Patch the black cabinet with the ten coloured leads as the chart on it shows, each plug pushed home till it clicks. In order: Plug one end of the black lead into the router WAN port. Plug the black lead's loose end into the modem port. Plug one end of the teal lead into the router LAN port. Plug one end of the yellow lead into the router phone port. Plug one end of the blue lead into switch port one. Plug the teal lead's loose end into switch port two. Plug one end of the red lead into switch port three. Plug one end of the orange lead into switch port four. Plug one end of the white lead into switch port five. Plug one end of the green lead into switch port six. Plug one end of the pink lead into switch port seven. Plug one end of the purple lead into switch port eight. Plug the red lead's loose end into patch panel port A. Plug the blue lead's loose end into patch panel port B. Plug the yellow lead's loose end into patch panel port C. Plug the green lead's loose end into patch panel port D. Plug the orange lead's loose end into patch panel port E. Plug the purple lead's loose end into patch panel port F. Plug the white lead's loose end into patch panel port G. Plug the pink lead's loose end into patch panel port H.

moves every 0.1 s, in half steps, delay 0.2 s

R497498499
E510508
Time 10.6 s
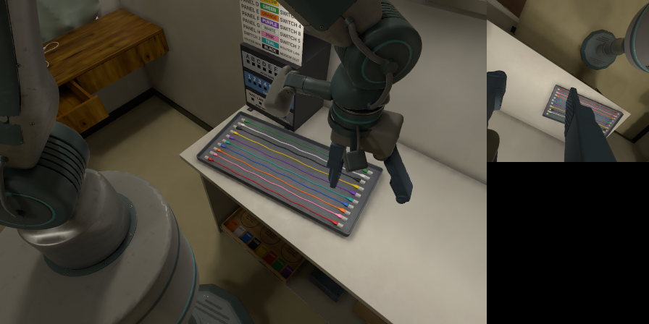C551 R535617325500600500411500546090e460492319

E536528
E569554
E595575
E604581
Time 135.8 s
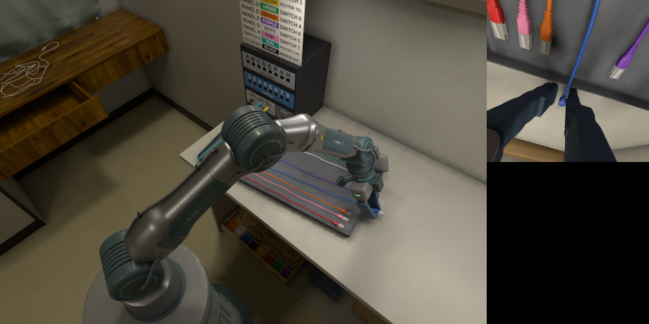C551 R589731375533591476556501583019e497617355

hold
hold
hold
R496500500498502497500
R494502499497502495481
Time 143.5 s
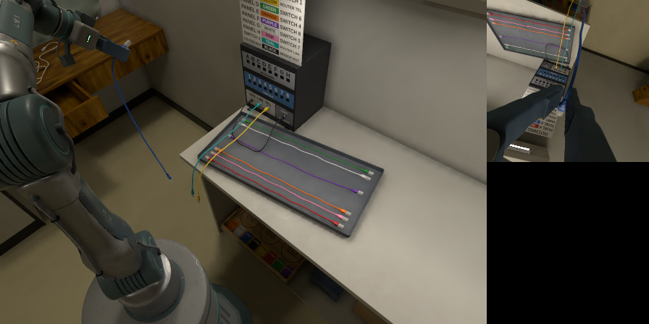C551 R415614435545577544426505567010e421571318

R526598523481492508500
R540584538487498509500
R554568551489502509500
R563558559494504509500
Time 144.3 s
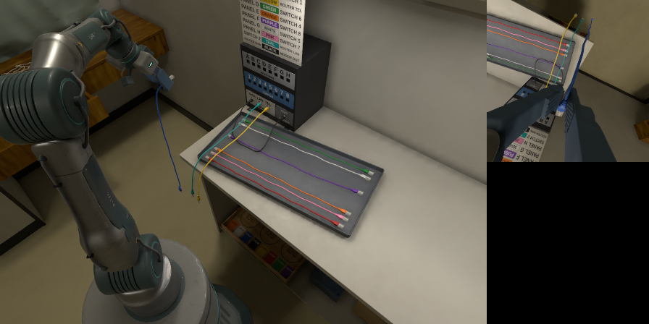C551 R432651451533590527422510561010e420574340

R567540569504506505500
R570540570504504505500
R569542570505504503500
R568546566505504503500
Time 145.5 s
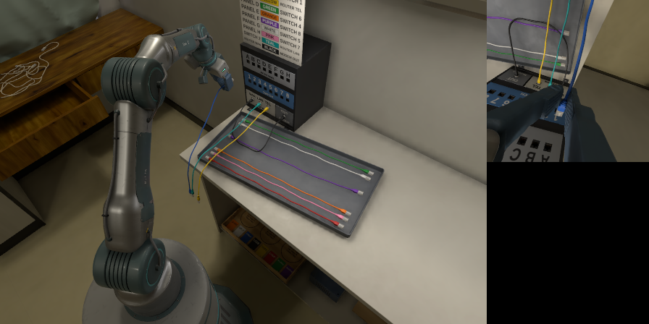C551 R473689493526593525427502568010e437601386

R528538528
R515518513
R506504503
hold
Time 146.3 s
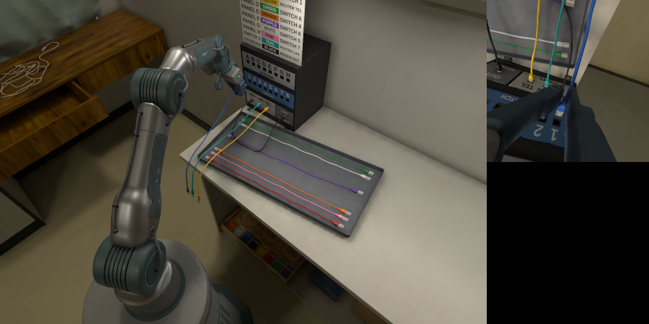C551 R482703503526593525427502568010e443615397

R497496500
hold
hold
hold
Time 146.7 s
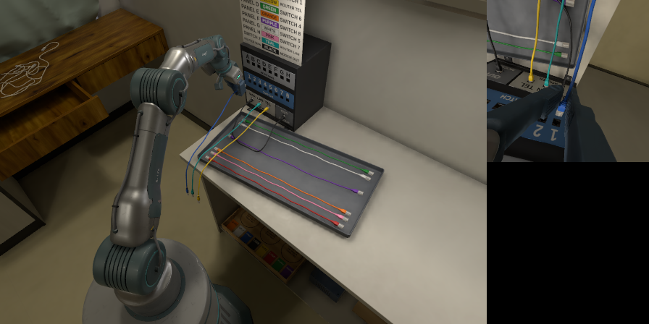C551 R482703503526593525427502568010e442615397

R508496506501500501500
R516494518501498504500
R518496519
R513496515
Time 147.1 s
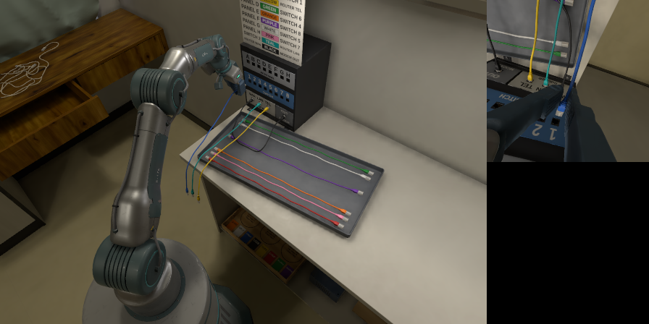C551 R483702504526593525427502568010e443616398

R510496508
R510496505
R508496503
R507496505501502501500
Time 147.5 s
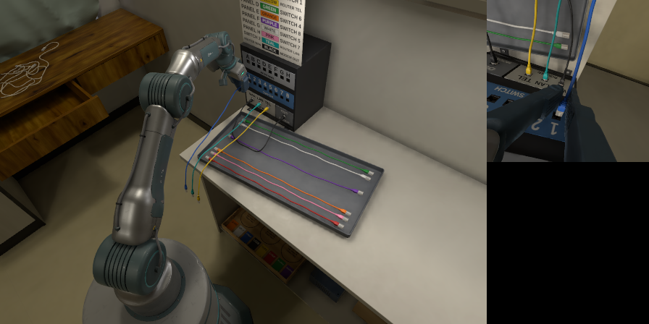C551 R486702507524594526426500567010e445621400

R506496503
R506498503500500500500
hold
hold
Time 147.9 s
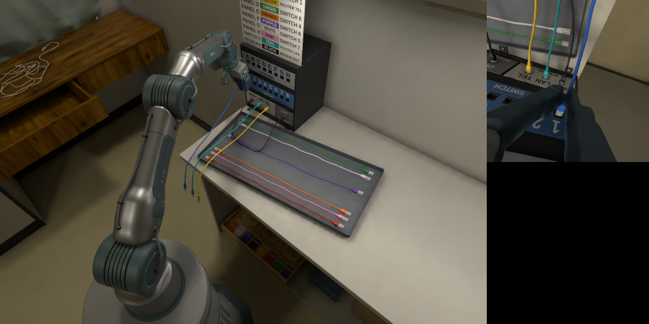C551 R487702509523594526427500568010e446623401

R500496500
hold
hold
hold
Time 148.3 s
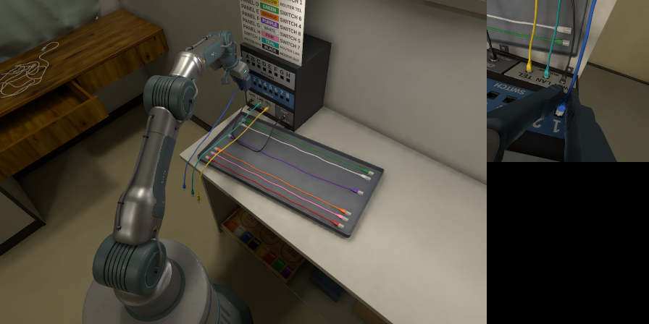C551 R488702509524594525427500568010e446624402

R504496504
R510496507
R512496510
R514496512
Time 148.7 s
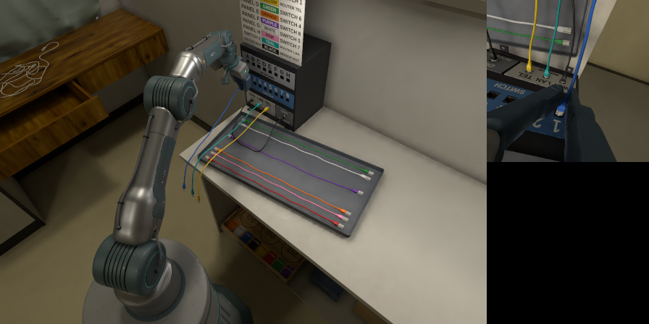C551 R488702509524594525427500568010e446625402

hold
hold
hold
hold
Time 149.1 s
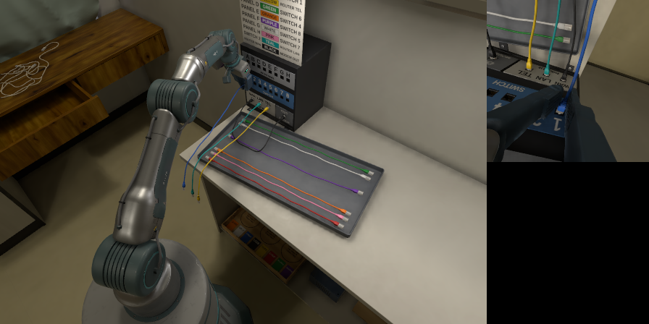C551 R489703510523594525427500568010e447628404

hold
R510494507
R512494510
R512494510
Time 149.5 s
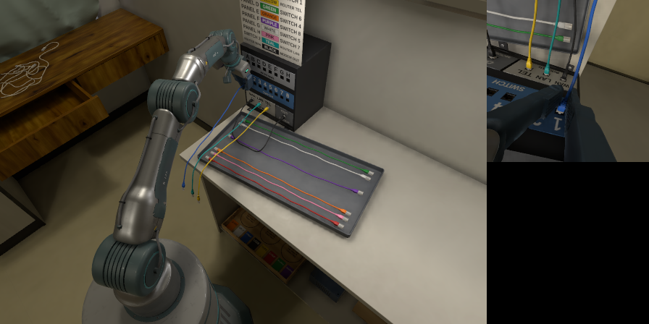C551 R489703511523594525427500568010e447628404

R511492509
R503492503
R497492497
R496492496
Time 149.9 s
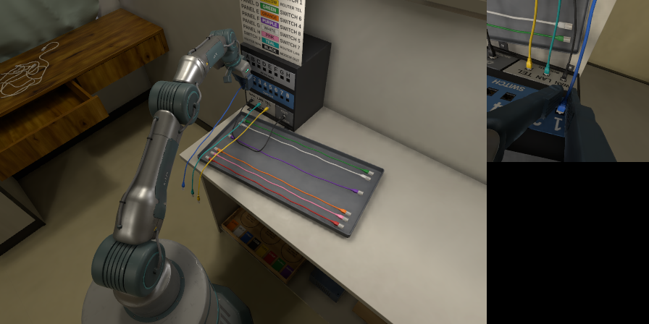C551 R489703511523594524427500568010e448630404

hold
R497492494
hold
hold
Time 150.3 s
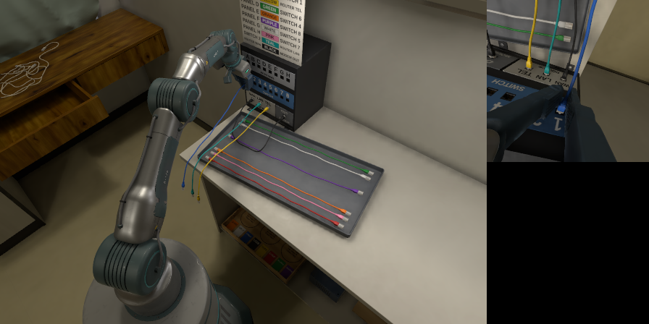C551 R489703511523594525426500568010e447627403

R496492496501500499510
R496492496501500499506
hold
hold
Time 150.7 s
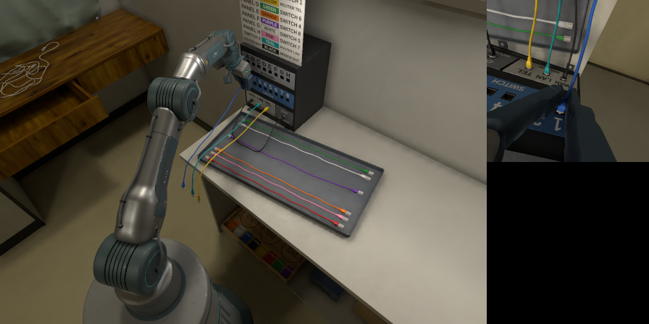C551 R489703511523594525426500568011e447627403

hold
R497490494
R492472491
R486448485
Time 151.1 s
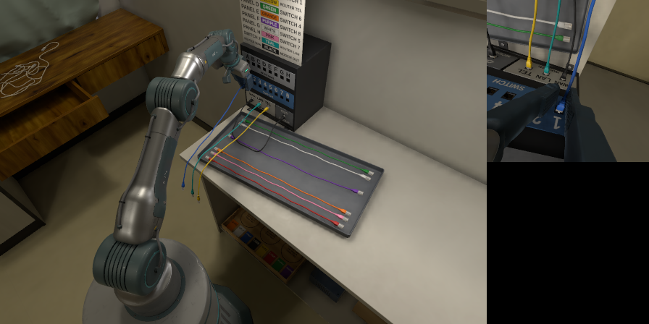C551 R489702511524594526426500568016e447626403

R480436475499500501514
R461450449493496501500
R441478424483492499500
R430492409479488497500
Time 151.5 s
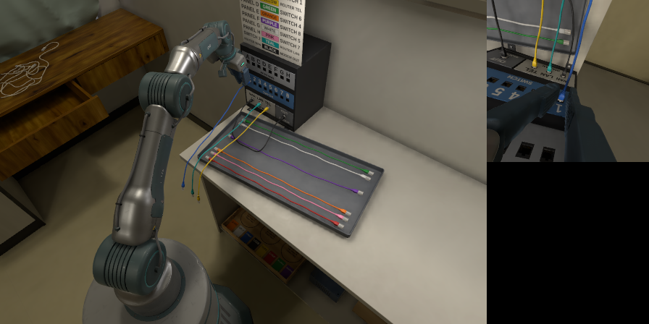C551 R485692507523594525426500567016e445620400

R430496407478486495500
R432496406478484494500
R433498408477480492500
R435498406479478490500
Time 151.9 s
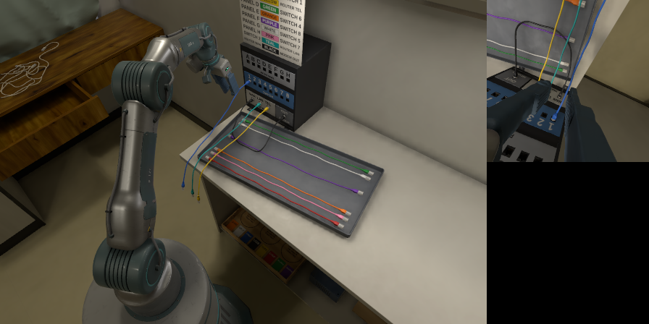C551 R471691489524596514420511559030e438605390

R436498405478476487500
R436496405478470484500
R437498408477466480500
R441504407476462477500
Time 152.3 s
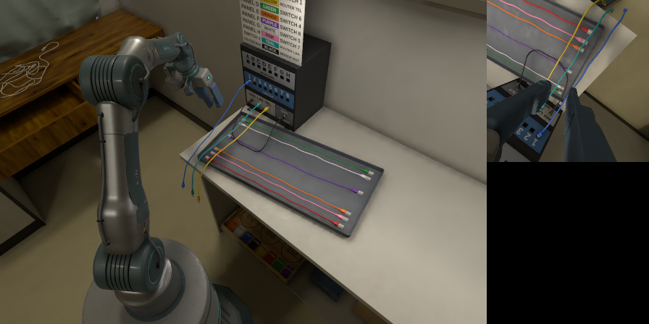C551 R457691470531595504413526542030e429594379

R442512407474458477500
R445520408472454475500
R446526412471452476500
R451532420471452475500
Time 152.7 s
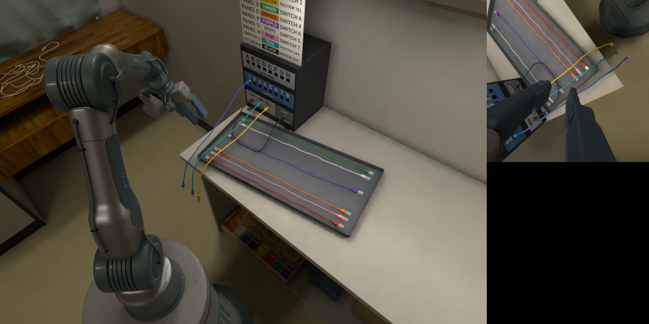C551 R444692451546589500412546510030e420586369

R456536426471452474500
R459538432471452476500
R463540440470452477500
R469542448472450476500
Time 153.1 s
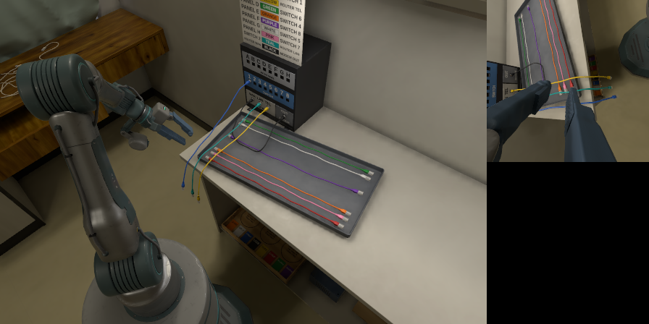C551 R434700434562578502426559468030e411584364

R473542456473450476500
R477542463474452477500
R481542471473452475500
R486544479473450476500
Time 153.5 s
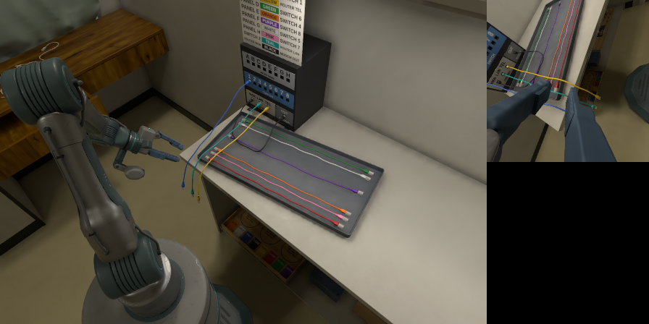C551 R427709424573567513456560434030e402586365

R488546486472450477500
R491550492473450478500
R492556496472450478500
R494562497470450480500
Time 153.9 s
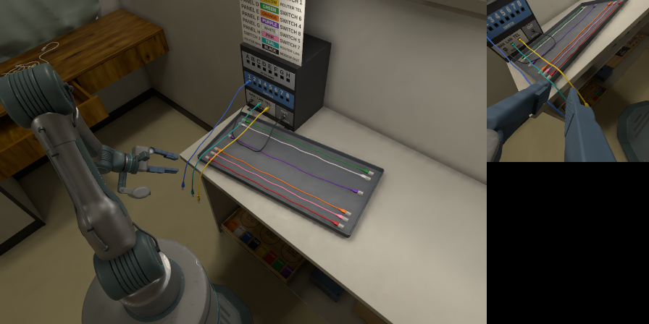C551 R424719420577558528495549413030e393592370

R495570498468452480500
R493576498467452483500
R494582499466450485500
R494586500467450487500
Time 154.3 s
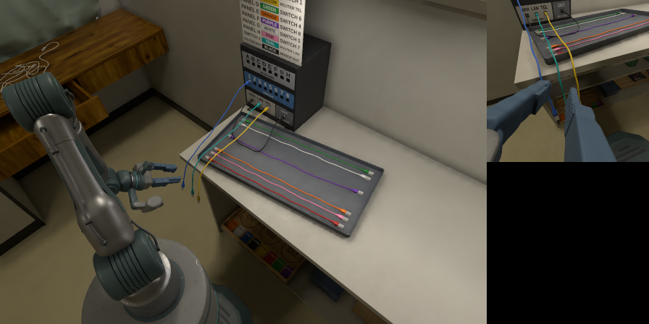C551 R423734420572554543534526409030e384602379

R494586498470456490500
R495556497480472495500
R497520498491488499500
hold
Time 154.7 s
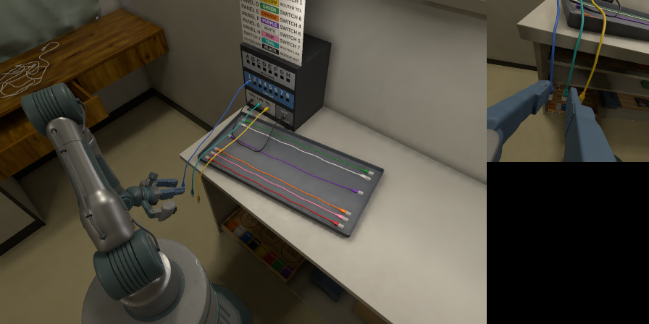C551 R422752420562559552564501423030e380617389

R501496498
hold
hold
hold
